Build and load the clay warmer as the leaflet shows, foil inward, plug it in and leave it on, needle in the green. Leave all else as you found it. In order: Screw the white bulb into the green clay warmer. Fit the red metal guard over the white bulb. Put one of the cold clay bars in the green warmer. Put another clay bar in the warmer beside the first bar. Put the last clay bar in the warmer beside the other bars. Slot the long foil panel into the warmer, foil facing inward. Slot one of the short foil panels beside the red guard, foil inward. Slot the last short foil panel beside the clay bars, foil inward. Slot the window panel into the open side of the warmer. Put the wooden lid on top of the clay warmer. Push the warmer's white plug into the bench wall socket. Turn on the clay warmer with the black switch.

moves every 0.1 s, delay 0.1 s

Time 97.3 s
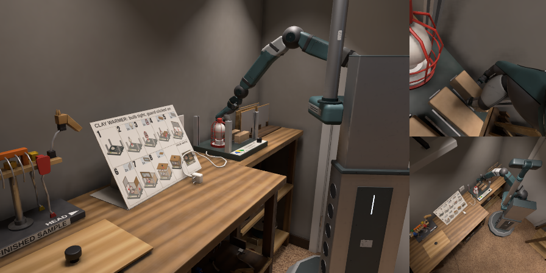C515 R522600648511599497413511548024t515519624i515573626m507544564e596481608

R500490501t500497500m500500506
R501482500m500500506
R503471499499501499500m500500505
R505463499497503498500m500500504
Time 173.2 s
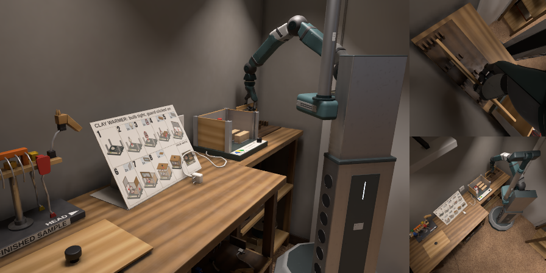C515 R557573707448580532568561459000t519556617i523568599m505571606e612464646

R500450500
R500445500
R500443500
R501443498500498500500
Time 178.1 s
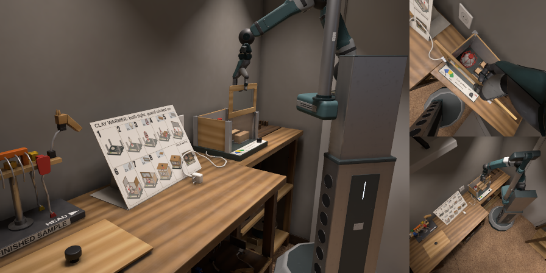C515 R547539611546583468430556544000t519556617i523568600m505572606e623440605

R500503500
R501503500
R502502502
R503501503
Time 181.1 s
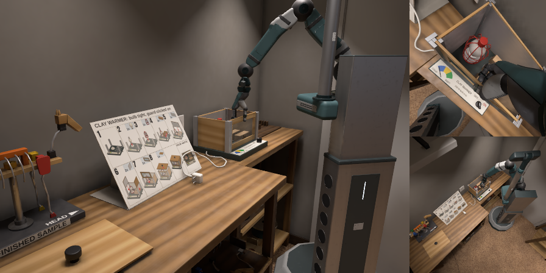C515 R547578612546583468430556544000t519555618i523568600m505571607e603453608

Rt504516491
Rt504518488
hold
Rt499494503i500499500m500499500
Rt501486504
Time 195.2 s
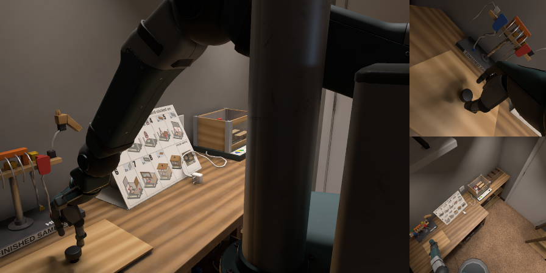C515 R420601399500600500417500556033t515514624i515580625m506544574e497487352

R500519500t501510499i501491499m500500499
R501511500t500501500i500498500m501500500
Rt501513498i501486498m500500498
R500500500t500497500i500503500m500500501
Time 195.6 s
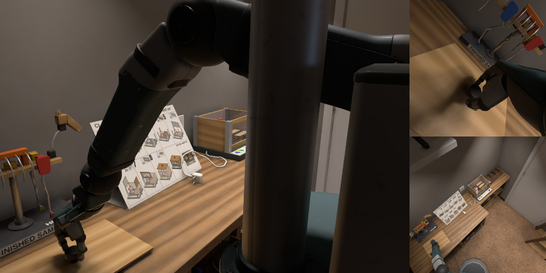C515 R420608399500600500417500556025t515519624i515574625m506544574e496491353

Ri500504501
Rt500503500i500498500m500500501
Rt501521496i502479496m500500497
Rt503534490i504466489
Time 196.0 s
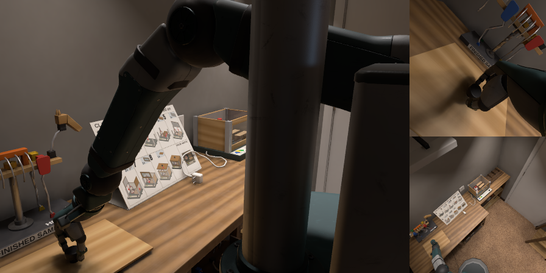C515 R420608399500600500417500556022t515521624i516572625m506544574e496491353

Rt500502500i500499500m500500501
Rt501515496i502486496m500499500
Rt503529490i504473490m500500497
R500499500t504536486i505466486m500500497
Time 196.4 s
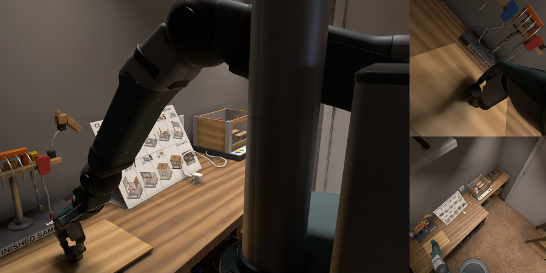C515 R420608399500600500417500556016t515525624i515568625m506543572e496491353

R500493500t504536486i506465485m500500497
R501485500m500500497
R506472500500501500500
R513462500500502500500t505537485m500500497
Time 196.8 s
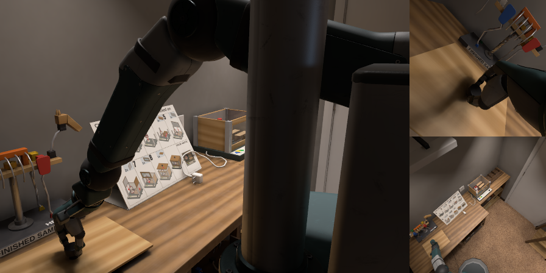C515 R421602399500600500417500556016t515525624i515568625m506543568e497486352

R521455501500502500500
R527453500500503500500m500500497
R531452500500503500500
R532452501500503500500
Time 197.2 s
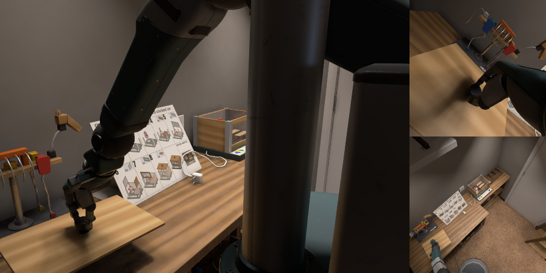C515 R431584399499600500419499559015t515525624i515568625m506543565e507468349

R532453501500504499500m500501498
R533454501499504499500
R535456501500504499500
R540459501500505499500
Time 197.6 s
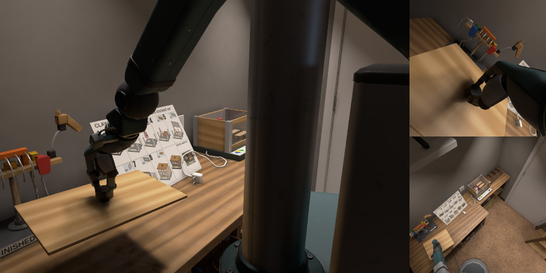C515 R445565400500600500423500563016t516525624i515568625m506544563e520453343

R545467502500506500500
R550475502500507500500
R554485502499508499500
R556492502499509499500
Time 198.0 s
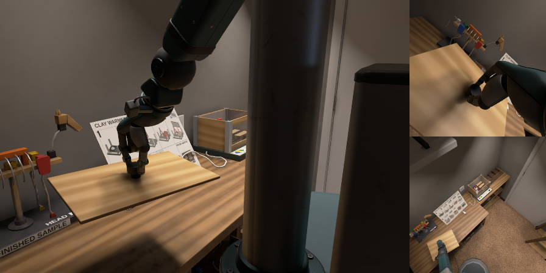C515 R464554400499600500429500571016t516525624i515568625m506544563e535443336

R557497502500509499500
R558499502500509499500
R558499503500510499500
R558499503500511500500
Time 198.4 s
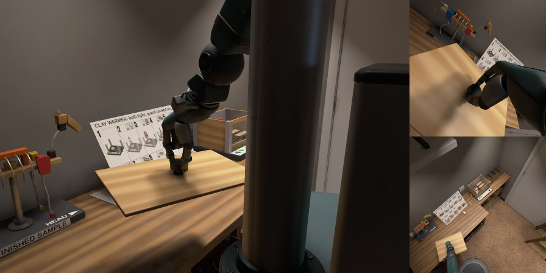C515 R488554400500600500440500580016t516525624i515568625m506544563e546438331

R559499503500512500500
R559500503500513499500
R559500503500513499500
R556499503500513499500t503537485m500501500
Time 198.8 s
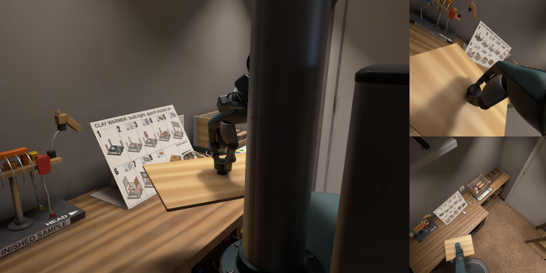C515 R511554400499600500455500589016t516525624i515568625m506544563e554435325

R545499502500511499500
R532499502500508499500
R518499502
hold
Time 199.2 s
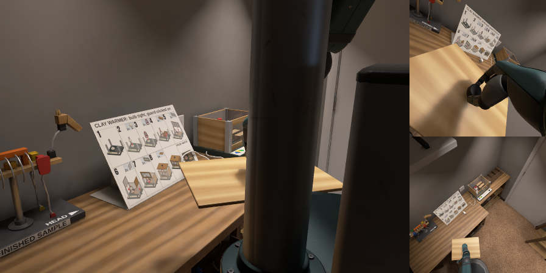C515 R524554401500600500465500594016t515525624i515568625m506545563e558434321

hold
hold
hold
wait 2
B504500500
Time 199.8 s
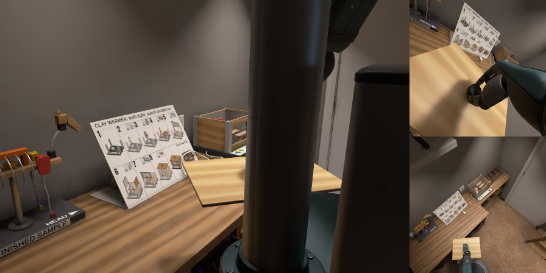C515 R525554401500600500465500594016t515525624i515568625m506545563e558434321

B510500500
B519500500
B527500500
B535500499
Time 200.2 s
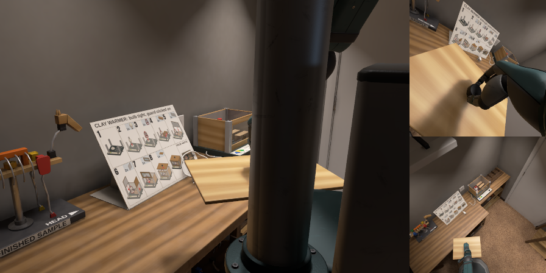C515 R528554405500600500465500594016t515525624i515568625m506545563e562434327

B542500499
B549500498
B555500498
B560500498
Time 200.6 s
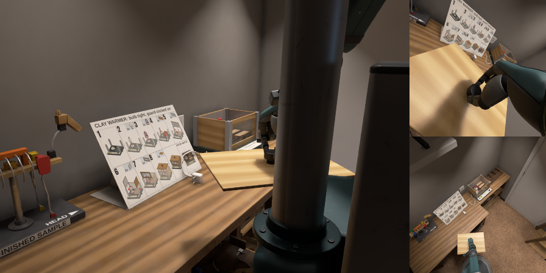C515 R538554421500600500466500594016t515525624i515568625m506545563e573434344

B564500499
B568500499
B571500498
B572500498
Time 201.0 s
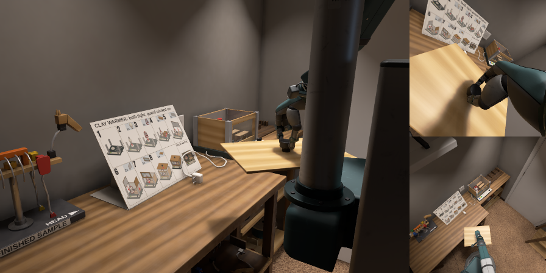C515 R553554444500600500466500594016t515525624i515568625m506545563e588434368

B574500498
B574500498
B573500498
B571500498
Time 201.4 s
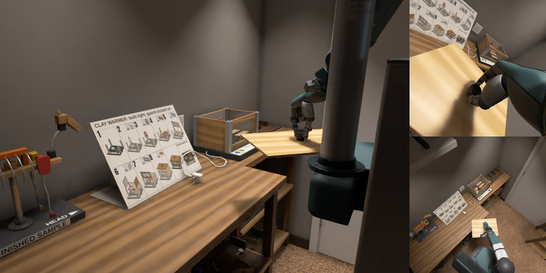C515 R571554471500600500466500594016t515525624i515568625m506545563e605434394

B569500498
B566500498
B561500499
B555500499
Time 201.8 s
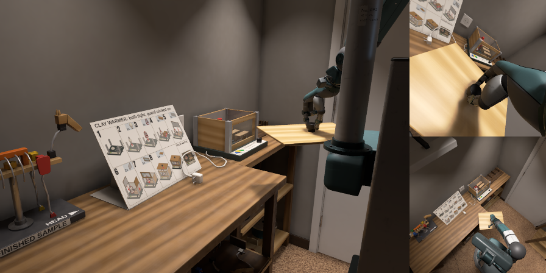C515 R587554495500600500467500594016t515525624i515568625m506545563e621434417

B550500499
B544500499
B537500499
B529500499
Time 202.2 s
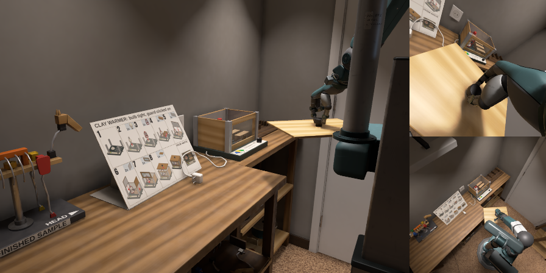C515 R599554512500600500467500594016t515525624i515568625m506545563e631434433

B521500499
B513500500
B506500501
B505500504
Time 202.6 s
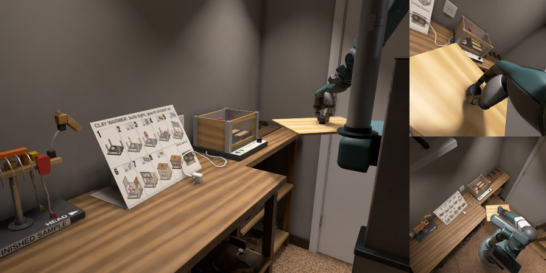C515 R603554519500600500467500595016t515525624i515568625m506545563e635434438

B511500509
B520500516
B528500522
B536501528
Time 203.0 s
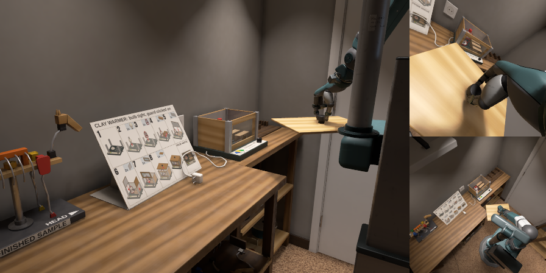C515 R603554522500600500464500593016t515525624i515568625m506545563e638434445

R499499500 B543501534
B550502538
B556502542
B561502546
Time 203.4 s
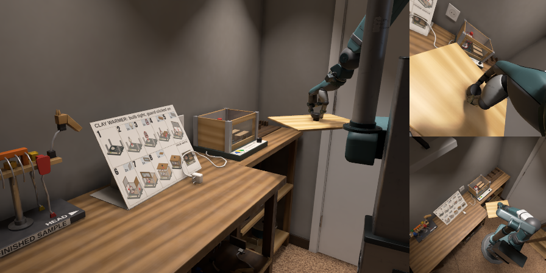C515 R601554535500600500455500589016t515525624i515568625m506545563e644434463

B565503550
B568503554
B571504555
B573504555
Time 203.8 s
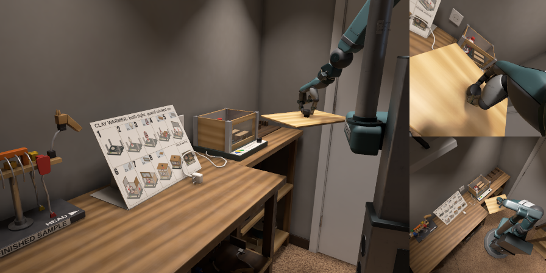C515 R597554553500600500442500582016t515525624i515568625m506545563e650434489

B573504555
B574504554
B572504554
B569503552
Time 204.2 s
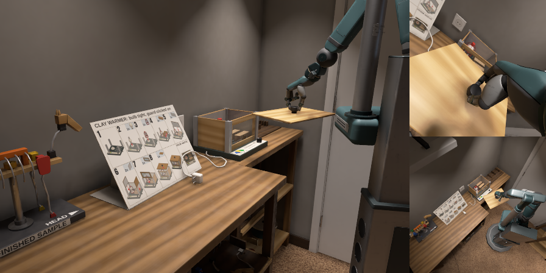C515 R589554573500600500430500571016t515525624i515568625m506545563e653434518

B566503550
B562503547
R500499499 B557503544
B550502538
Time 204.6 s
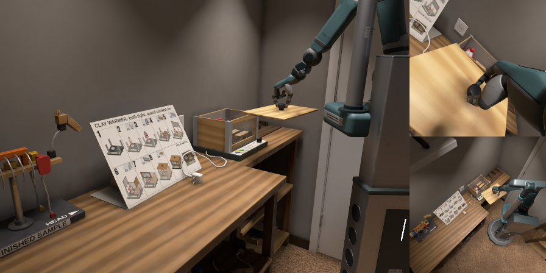C515 R580554589500600500420500560016t515525624i515568625m506545563e650434543

B544502533
B537502527
B529501522
B521501514
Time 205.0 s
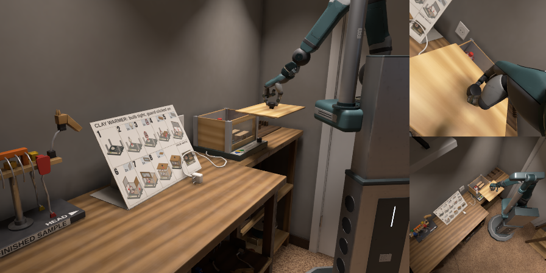C515 R572554598500600500414500552016t515525624i515568625m506545563e647434558

R501498499 B513501509
hold
Rt503537484
hold
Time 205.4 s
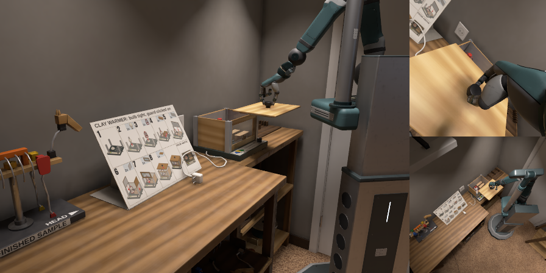C515 R571554602500600500414500550016t515525624i515568625m506545563e647434561

hold
hold
hold
hold
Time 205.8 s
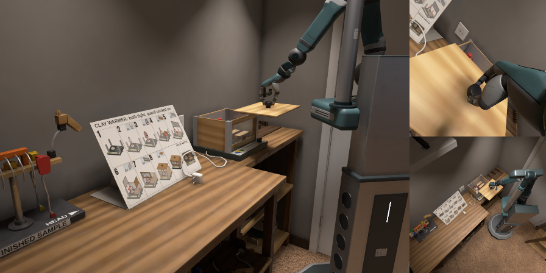C515 R570554601500600500413500550016t514526624i515568625m506545563e647434561

R491499505
R480499511
R470499517
R465499520
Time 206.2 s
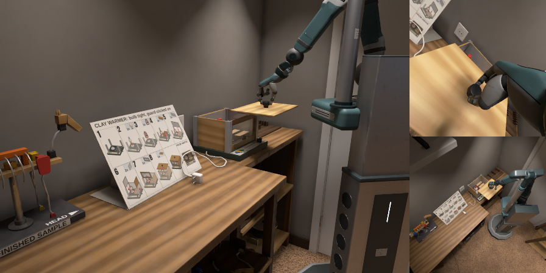C515 R565554604500600500413500550016t514526624i515568625m506545563e641435564

R462499521
R463499522
R462498522
R462498522
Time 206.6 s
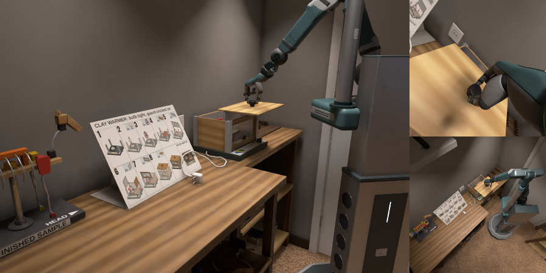C515 R549554613501600500413501550016t514526624i515568625m506545563e629440571

R463499521500499500500
R464500520
R467502518
R472505515
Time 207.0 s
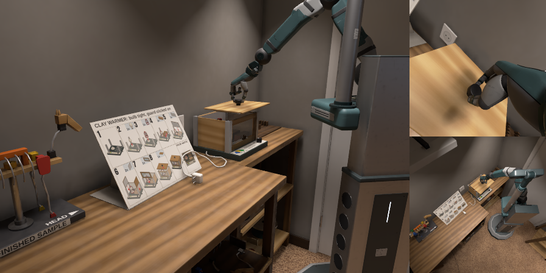C515 R534554622501600500413501549016t514526624i515568625m506545563e619447577

R479510512
R485512509
R491511506
R495506504
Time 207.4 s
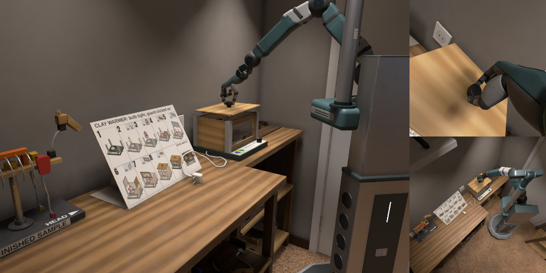C515 R525559627501600500413501549016t514526624i515568625m506545563e612453581

R498502502
hold
hold
hold
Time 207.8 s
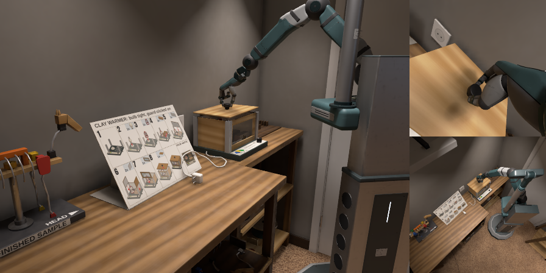C515 R524560627501600500413501549016t514526624i515568625m506545563e611453582

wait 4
R500499500500500500500
hold
R501499501
hold
hold
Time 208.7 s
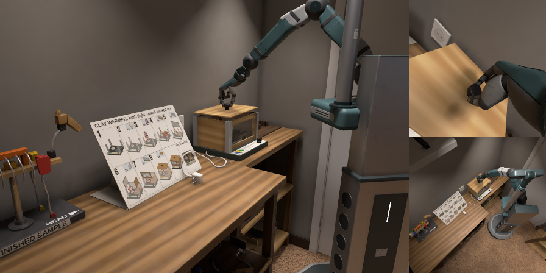C515 R524560628501600500413501550016t514526624i515568625m506545563e611453582

hold
R501500499
R501501499499501501500
R501503499499502501500
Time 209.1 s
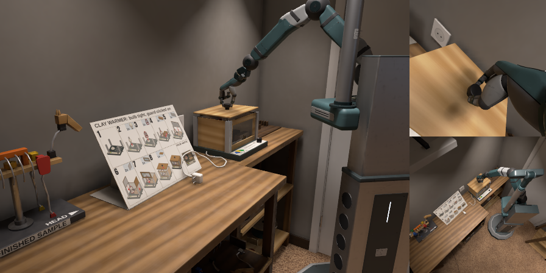C515 R524561627500600500413501550016t514526624i515568625m506545563e611453582

R502505500499502501500
R501507500
R501507500
R500505500
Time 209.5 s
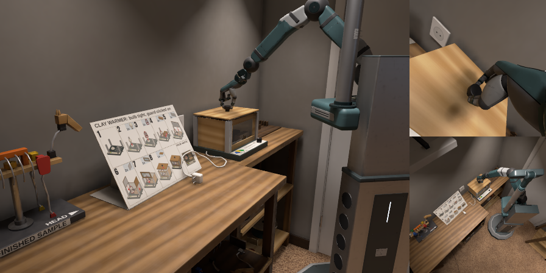C515 R524564627500600499414500552016t514526624i515568625m506545563e610455582

R501503500
R501501500t505536484i506466485
hold
hold
hold
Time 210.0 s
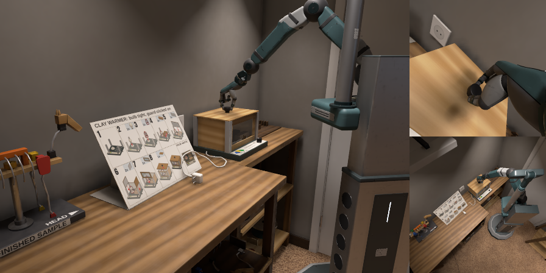C515 R525565627499600499414500552016t514526624i515569625m506545563e610455583

hold
R500501499t502519495i502481495
R500500499t500499500i500499500
Rt500498500i500502500
R500499499t500496500i500504500
Rt501489500i501510500m500499503
R500497500t501485500i500515500m500499506
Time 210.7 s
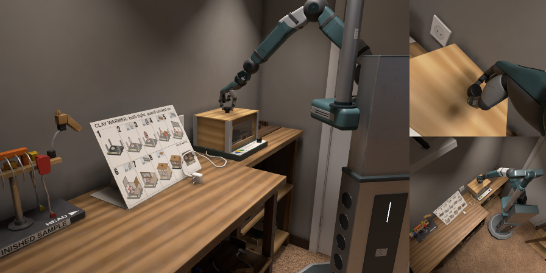C515 R524564627499600499414500552024t514521624i515574625m506545563e610455582

R501490499t501490500i500509500
R501482495i500502500m500500506
R500479480499500503500t500500501i500498500m500500505
R498482465498501507500m500499505
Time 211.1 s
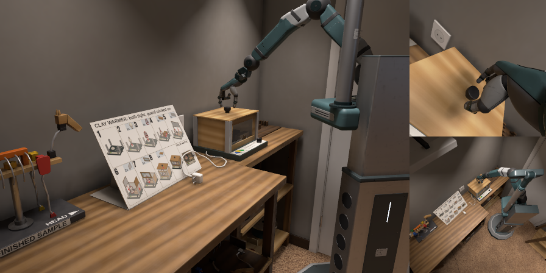C515 R525559624498600498414499552038t515511624i515582625m506544571e613451579

R497490450497501511500t500501500
R497500442495501513500
R496505437493501514500
R495507437492501514500
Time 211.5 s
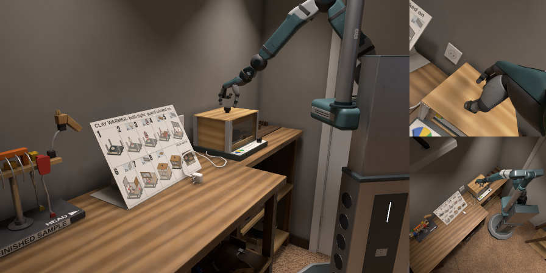C515 R523557601480598492416487553036t515512624i515582625m506543574e616446571

R493509437491500515500
R492513438490499514500
R490518439489499513500
R488522441488498513500
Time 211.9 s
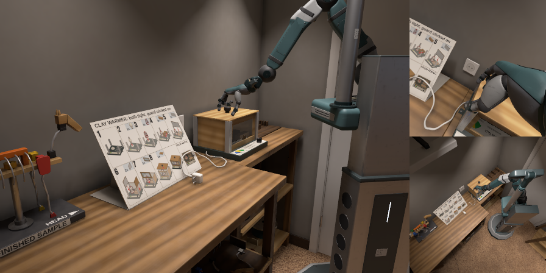C515 R519562576461590479420478555036t515512624i515582625m506543574e611448564

R486527443488498513500
R485531445487498512500
R484534448486498511500
R483536450486497511500
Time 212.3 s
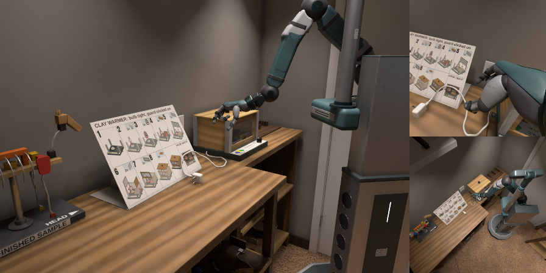C515 R512574553447576462422475557036t515512624i515582625m506543574e596461557

R483537454487497510500
R484537457487497509500
R487535464489497507500
R491534471491498506500
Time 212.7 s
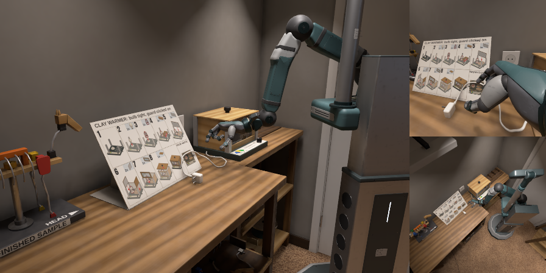C515 R505588534441561448423475559036t515512624i515582625m506543574e583481549

R494532477493498504500
R496529482495498503500
R497522487496499502500
R499515492497499501500
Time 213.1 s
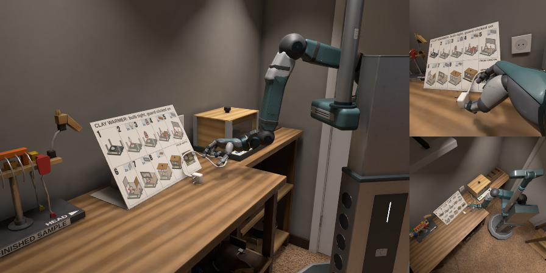C515 R502600526439554441423477559036t515512624i515582625m506543574e578495544

R500507496
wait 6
R500500501
hold
hold
R500500500
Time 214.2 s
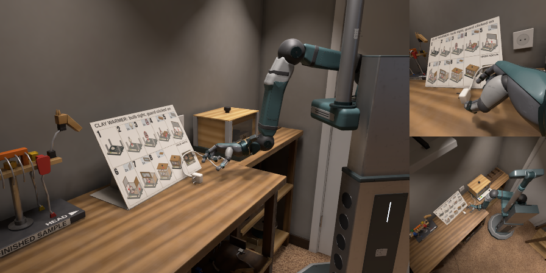C515 R502602525439553441423477559036t515512624i515582625m506543574e577497544

hold
R499500500
R494502498
R488504496
R482506494499500501500
R479508493
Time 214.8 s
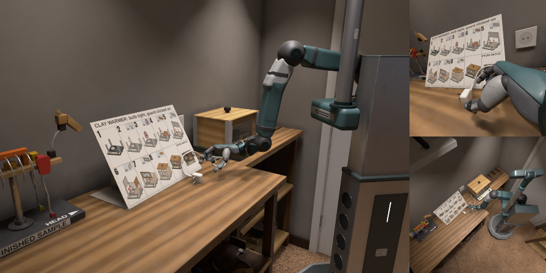C515 R498603523439552440422477559036t515512624i515582625m506543574e576501543

R481511492500499500500
R485513491500499500500
R489513492500499500500
R492512493500499500500
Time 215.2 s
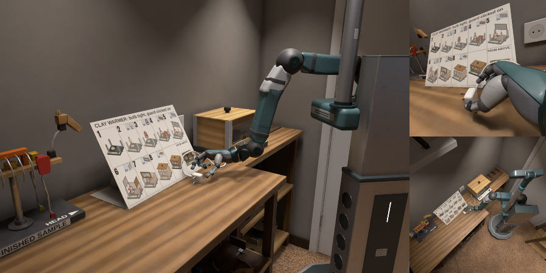C515 R491609520440552439422477558036t515512624i515582625m506543574e575508541

R495508495
R497504496
R499502498
R499501500
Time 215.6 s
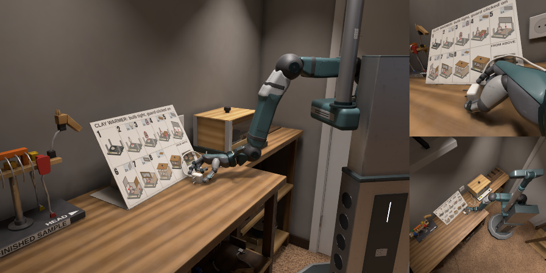C515 R489611518441552438421477557036t515512624i515582625m506543574e575511541

hold
R500500500500500500500
Rt500505500i500495500
hold
Ri500495500
